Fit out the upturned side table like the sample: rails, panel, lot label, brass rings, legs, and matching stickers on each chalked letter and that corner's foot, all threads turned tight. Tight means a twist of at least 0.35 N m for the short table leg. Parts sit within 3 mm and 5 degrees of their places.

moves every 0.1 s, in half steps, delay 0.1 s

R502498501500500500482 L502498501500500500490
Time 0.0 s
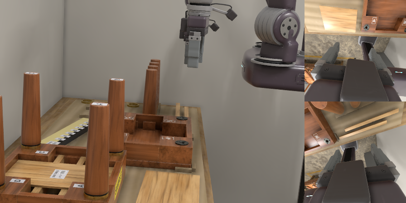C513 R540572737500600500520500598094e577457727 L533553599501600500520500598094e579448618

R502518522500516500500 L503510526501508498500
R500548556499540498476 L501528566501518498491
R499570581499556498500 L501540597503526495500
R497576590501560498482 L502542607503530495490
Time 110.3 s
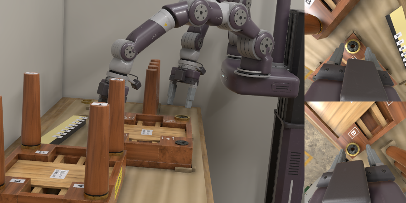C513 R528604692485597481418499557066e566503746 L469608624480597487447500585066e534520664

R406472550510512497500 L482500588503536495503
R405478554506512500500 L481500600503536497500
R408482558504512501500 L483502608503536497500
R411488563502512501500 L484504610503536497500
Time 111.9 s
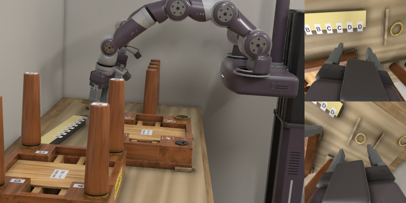C513 R461601752478597490446496584072e533514775 L456614709486598512545496589072e524520701

R451520596496516507500 L496508609503534503500
R453520595496516509500 L496508609503534505500
R453520597496516509500 L499510606503536505500
R455522597494516510500 L499512604502536506500
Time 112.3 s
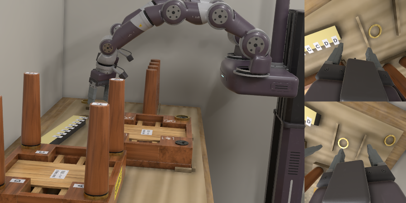C513 R450606772472595490456496590072e528519785 L455616732487598517566496575072e522524712

R455524597494516510500 L500514599502536506500
R455528597495516512500 L500516587502536506500
R455530595495516514500 L500516568502534506500
R454534593493518514500 L501512543502528506500
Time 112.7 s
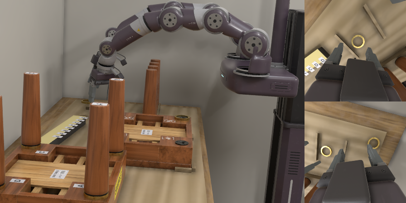C513 R440612792465593489466498594072e524527796 L454620752488597521584498555072e521531722

R458536584493520514500 L501510520501518504500
R468532560493518514500 L502512506
R480526534497512511500 L502514499
R493520514498506507500 L503510497
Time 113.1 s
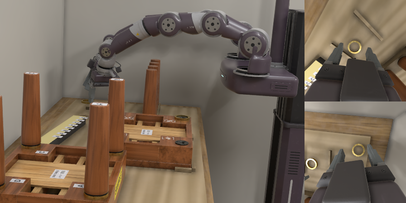C513 R432619808455589490478500598072e522540806 L454623756489597522589500545072e521536725

R501516502 L503506497
R501510498 L504504499
R503506497
R503504497
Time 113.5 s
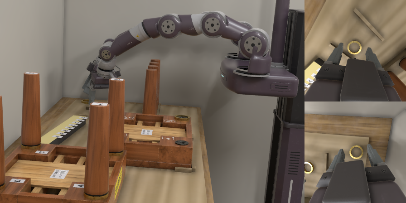C513 R431623809454588490480501598072e522544807 L454625756489597522589500545072e521538725

hold
hold
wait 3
L501498498
L503498495
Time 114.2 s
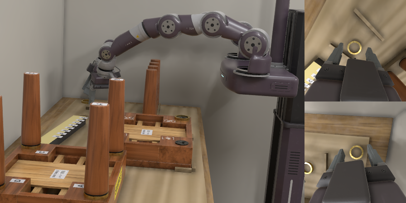C513 R431623809454588490480501598072e522545807 L454625756489597522589500545072e521538725

R505496497
hold
L503498497
hold
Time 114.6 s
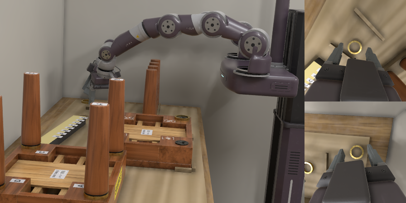C513 R431623808454588490480501598072e522544807 L454625756489597522589500545072e521538725

hold
R504510499502502499500 L504510499502502499500
R508526498 L506526498
R508536498 L507536496
R506532498 L503534497
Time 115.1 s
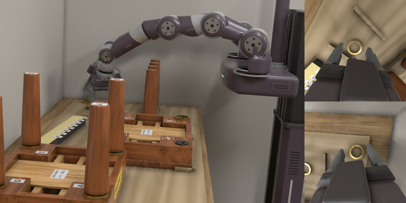C513 R432626808454588491481500598072e522546806 L455627756489597523590499544072e520540724

R504526499 L504528499
R504516499 L502518499
R504508499 L504508499
R504502499 L501502498
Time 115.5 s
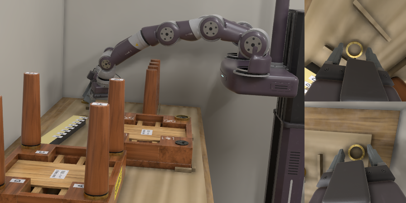C513 R432632808454588491481500598072e522552806 L455634756489597523590499544072e520545724

hold
R503498497
R503498497500500500472 L504498499500500500472
hold
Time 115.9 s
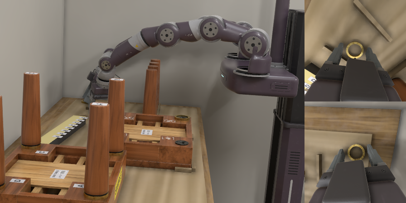C513 R432633808454588491481500598072e522553806 L455634756489597523590499545072e520545724

hold
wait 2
R504494499 L502494499
R504488499 L504490499
R504478499 L504478499
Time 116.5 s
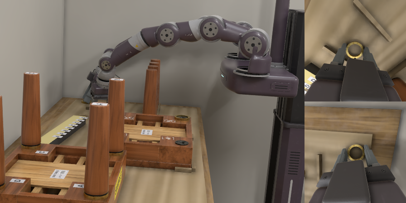C513 R432633808454588491481500598054e522553806 L455634756490597523590499545054e520545724

R506468498 L503468497
R511460470502498499500 L508456490502490501500
R515454434506496498500 L517448477505476503500
R520460406506496498500 L526444458507466502500
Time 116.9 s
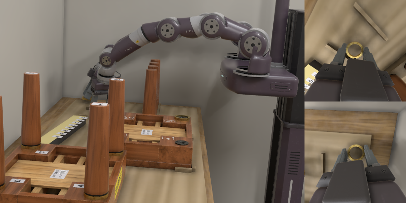C513 R432627806454588491480500598054e522546805 L455629755488596524588499547054e521539724

R521468393504494499500 L534448439506462500500
R521476391502492499500 L542454425506462498500
R517478394500492500500 L546460415504462499500
R517482392500494500500 L548466409504464499500
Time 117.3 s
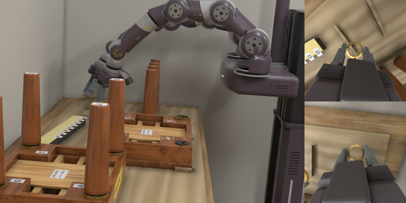C513 R436621786455589492476497597054e523536793 L461618744480595524573498568054e526521718

R515480393499494502500 L547470405502464499500
R513480393 L548474402502464499500
R511480394499496502500 L548478402502464499500
R513482393499496502500 L548482402500464500500
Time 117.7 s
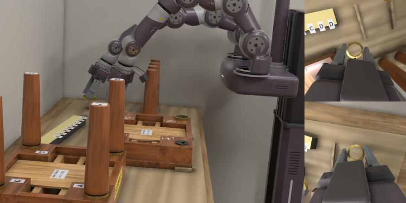C513 R439617763454588490473497596054e525533782 L470612724474594521553496585054e534508708

R513480393499498504500 L548482400500464500500
R517480394497498505500 L550484400500462500500
R522478395497498505500 L550486400499462498500
R529478399497496505500 L550488402498462499500
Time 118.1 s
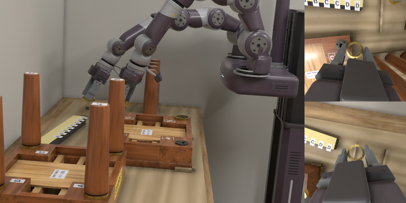C513 R441614740452587489471496596054e528534770 L480608704469594515529495595054e543500699

R535478400498496507500 L550490402498460501500
R545478405497494505500 L552492401498460501500
R552478408497494505500 L552492401498462501500
R562478413495490505500 L555492403498462501500
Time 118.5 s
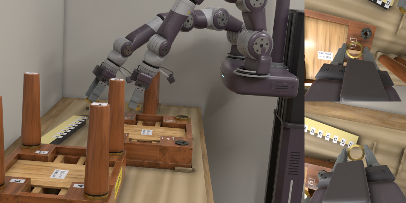C513 R448610719449585486469497595054e533533759 L489606683466594505502495600054e550496691

R572480419495488505500 L557494404498462499500
R580482427495486505500 L557494404496462499500
R586486434495486505500 L557496404496462499500
R575494449495488503500 L559498404496462501500
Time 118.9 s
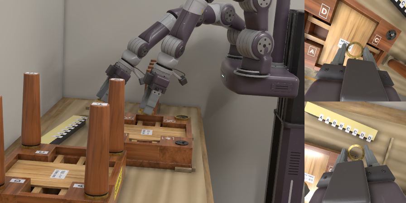C513 R462606701447582480462498592054e541527751 L500605662466594495475496597054e557494683

R559502466495492503500 L561498403496464501500
R535512484496496501500 L562500405496464499500
R516516498498498501500 L562500405496462499500
R502514501 L561504409496460499500
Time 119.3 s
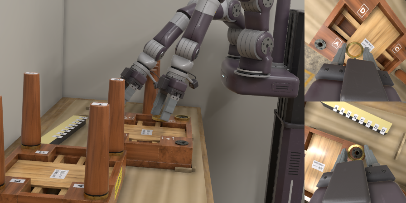C513 R474606693446580474456500590054e548523748 L512605642468593484451498587054e562493676

R501510504 L558506414494462502500
R501506502 L552508424494462502500
R503502503 L547508436494462502500
L534510456496466501500
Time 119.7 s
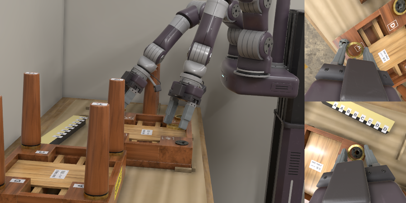C513 R474609693446580473456500590054e548525748 L524606624473593474429499570054e564494668

L520510474497476503500
R501498502 L510510489499486502500
L505512497
L502512501
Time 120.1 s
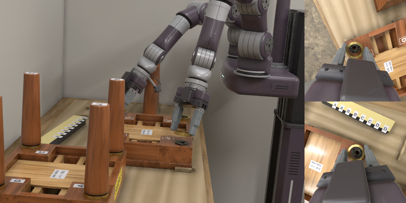C513 R474610693446580473456500590054e548526748 L528609617477592468417499556054e563495663

L502512501
L501506502
L501502502
hold
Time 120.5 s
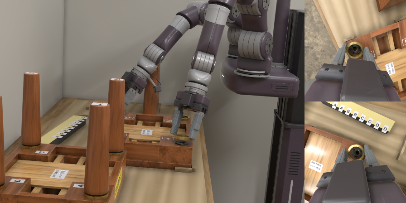C513 R474610693446580473456500590054e548526748 L529612617477592468417499556054e563498663

L502498501
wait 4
R503498503 L503498503
R502498506 L502498506
hold
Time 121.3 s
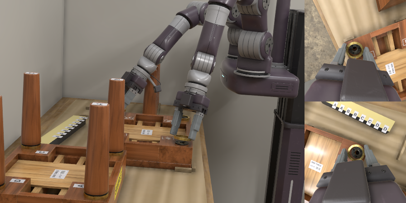C513 R474610693446580473456500590054e548526748 L528612617477592468417499556054e563498663

hold
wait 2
L503496503
hold
hold
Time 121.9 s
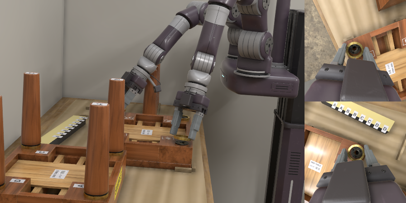C513 R474610693446580473456500590054e548526748 L528612618477592468417499556054e563498663

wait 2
L502498501
Le501504502
L505498503
L505498503499500498500e501502502
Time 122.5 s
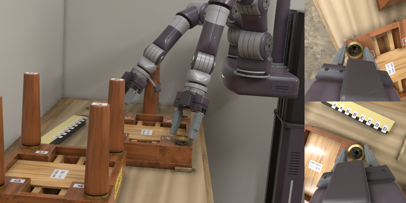C513 R474610693446580473456500590054e548526748 L528612618477592468417499556054e563498663

hold
L503498503
hold
L503498503
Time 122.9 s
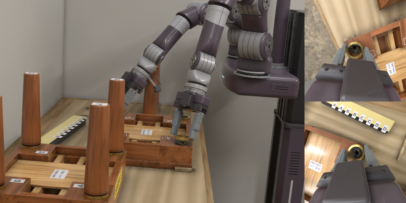C513 R474610693446580473456500590054e548526748 L529612618478592468417500556054e564498664

Le499502498
L503498503502498499500e497500497
Le509512510
L503498503
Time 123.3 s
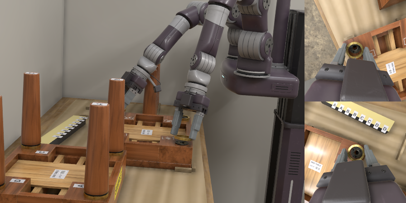C513 R474610693446580473456500590054e548526748 L529612618478592468417499555054e563498664

R503500503 L503500505
R503504505498500501500 L503504505
R505508505 L503508503
R503510503498500501500 L502508501
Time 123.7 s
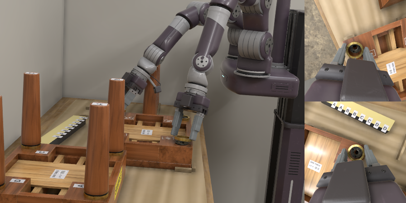C513 R474611694446580473456501590054e548526749 L529613618477592467417499556054e565500665

R501508502 L500506500
R498504501499500498500 L499502498502500499500e497508495
R496500499501500496500 L497500497504500499500
R496502501504500493500 L499500496507500496500
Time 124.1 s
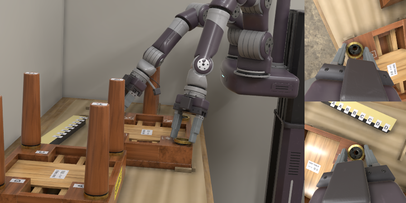C513 R474612693447580473456501590054e547527749 L528614617478592468417499555054e565502665

R500502500506500490500 L500500500509500494500
R500502500506500490500 L500498500511500493500
R502502501506500490500 L501500502511500493500
R502502501504498491500 L503504503509500494500
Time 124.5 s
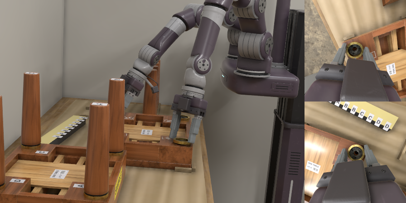C513 R473613693453585476456501590054e545528747 L528615616482595474417499555054e560498658

R502500501504498491500 L503504505507500494500
R502500501502500493500 L503506505505500497500
L502506506504500499500
hold
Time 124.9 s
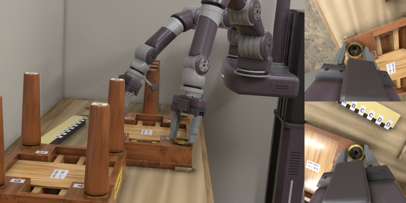C513 R473614693458588478455501589054e543530747 L528615617485596478417500555054e557497654

hold
hold
R502500501500500500512 L503500503500500500500
L503494503498500501500
L503488503496500501500
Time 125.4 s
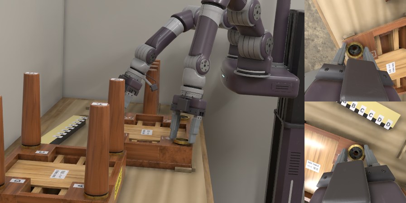C513 R473614693458588478455501589059e543530747 L528615617485596478417500555054e557497654

R502494501 L503482503495500503500
R503486503 L503480503495500503500e504490507
R503478503 L505484503494500502500e502492508
R502466501 L503490503496500501500e501496504
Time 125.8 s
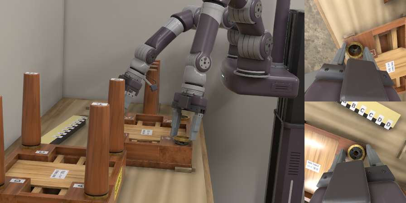C513 R473613693458588478455501589066e543529747 L528613617484596476417500555054e558495656

R502458501
R502466501
R503486503
hold
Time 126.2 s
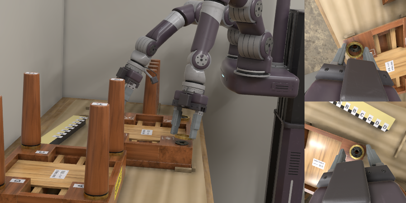C513 R473607693458588478455501589066e544525747 L528612618483595475417500555054e558494657

hold
hold
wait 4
L500496500500504506500
L499494496500508515500
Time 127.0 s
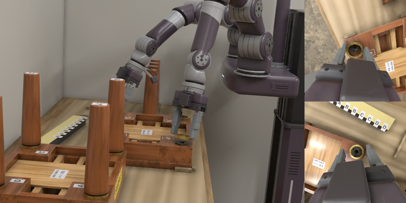C513 R473606693458588478455501589066e544525747 L528612618483595475417500555054e558494657

L499494498500516515500
L502496501499522511500
L501496504500528506500
L502498506499530502500
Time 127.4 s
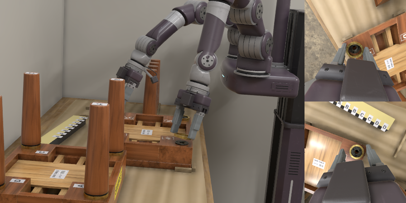C513 R473606693458588478455501589066e544525747 L528611617473593477423493564054e561493654

L503498503498532499500
L502498501497534495500
L501500504498534494500
L501500504498534492500
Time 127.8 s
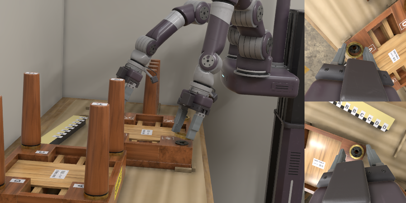C513 R473606693458588478455501589066e544525747 L528611617469593483440495580054e563493652

L502500501497534495500
L502500501497534495500
L503500503498534494500
L503500503499530496500
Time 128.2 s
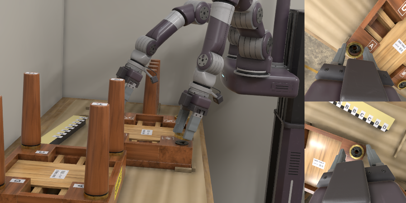C513 R473606693458588478455501589066e544525747 L528611618470595489461498592054e563494651

L503498503499520498500
L502498501
hold
hold
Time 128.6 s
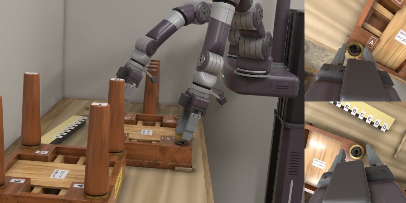C513 R473606693458588478455501589066e544525747 L528612618471595493475499597054e563495650

hold
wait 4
L501504504
L501510504
L501512504
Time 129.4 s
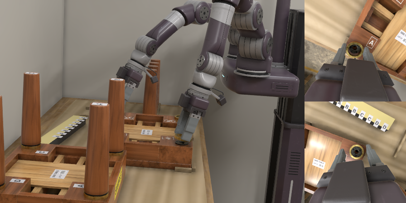C513 R473606693458588478455501589066e544525747 L528613618471595493475499597054e563495650

L501510504
L498504501499502498500
L494500500501502496500
L494502502503500489500
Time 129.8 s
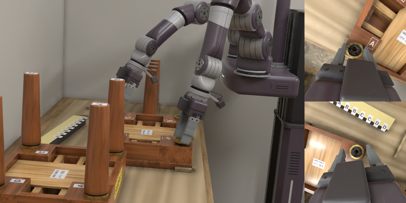C513 R473606693458588478455501589066e544525747 L527615618471596493476499597054e562497649

L494504502506500482500
L496504501504500482500
L498500501503500489500
hold
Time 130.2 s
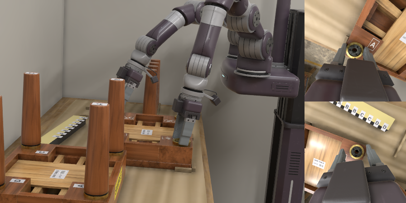C513 R473606693458588478455501589066e544525747 L527616618484599496475500597054e558499650

hold
hold
L499500502500500500500
hold
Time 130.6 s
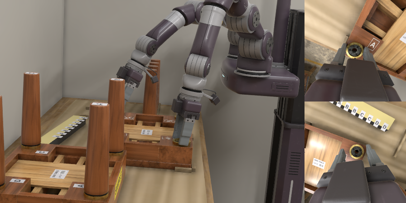C513 R473606693458588478455501589066e544525747 L527616618485599497475499597054e558499650

hold
L499500502501500502512
hold
hold
